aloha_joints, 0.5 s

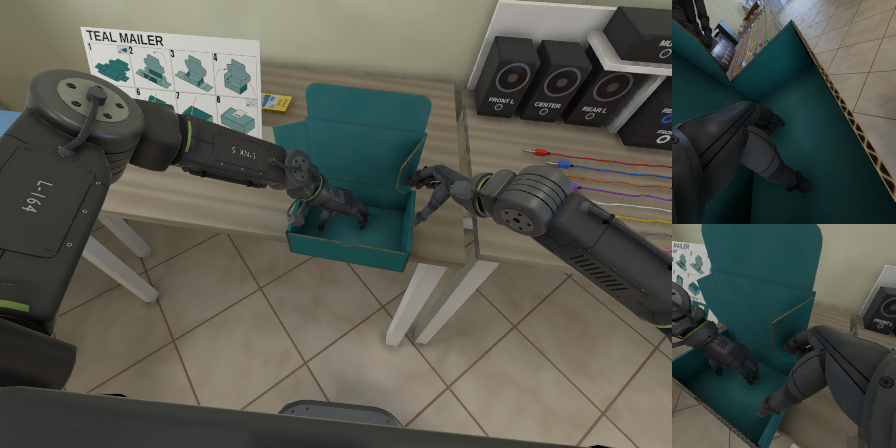R joints 35 52 -47 121 47 -51 67, 490 -101 954, 0 59 -80, 100 5 4, 76, tips 13 -6 104, 18 82 106, 4 85 105, -10 84 102, -23 83 88. L joints 90 20 -133 80 -34 18 115, 517 29 813, 1 0 -100, -18 98 -1, 77, tips 12 6 104, 17 -84 105, 3 -84 103, -11 -84 102, -23 -84 88. Torso joints 739. Base. Head 5 55. Camera 120 5 1398, 57 5 -82, 9 -100 0
[1.570, 0.354, -2.313, 1.400, -0.598, 0.322, 2.016, 0.96, 0.012, 0.006, 0.104, 0.017, -0.084, 0.105, 0.003, -0.084, 0.103, -0.011, -0.084, 0.102, -0.023, -0.084, 0.088, 0.619, 0.904, -0.827, 2.117, 0.817, -0.899, 1.175, 0.95, 0.013, -0.006, 0.104, 0.018, 0.082, 0.106, 0.004, 0.085, 0.105, -0.010, 0.084, 0.102, -0.023, 0.083, 0.088, 0.739, 0.000, 0.000, 0.000, 0.091, 0.968]

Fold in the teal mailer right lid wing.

[1.541, 0.345, -2.312, 1.372, -0.600, 0.336, 2.003, 0.93, 0.013, 0.004, 0.105, 0.017, -0.083, 0.106, 0.004, -0.084, 0.105, -0.011, -0.085, 0.102, -0.023, -0.085, 0.088, 0.585, 1.002, -0.801, 2.117, 0.907, -0.814, 1.117, 0.96, 0.013, -0.006, 0.104, 0.019, 0.084, 0.105, 0.004, 0.085, 0.105, -0.010, 0.084, 0.102, -0.023, 0.084, 0.088, 0.737, 0.000, 0.000, 0.000, 0.091, 0.968]
